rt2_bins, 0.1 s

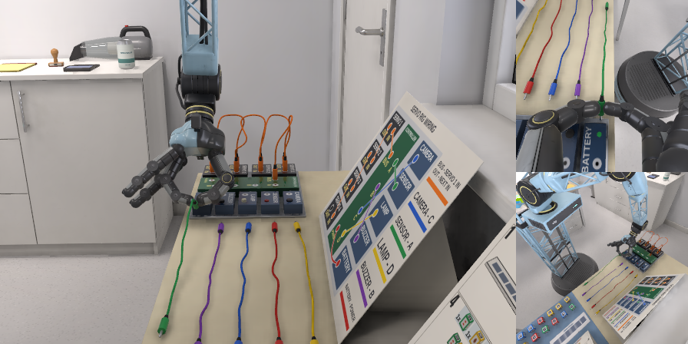R 543 138 44, -24 -61 -76, -94 33 3, 3, tips 0 -15 158, 30 126 156, 0 12 160, -30 124 158. Base. Camera 339 -862 463, 30 89 -33, 95 -33 -2

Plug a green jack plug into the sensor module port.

0 128 131 129 138 125 128 255 128 128 128 128 128 128 128 128 128 128 128 128 128 128 128
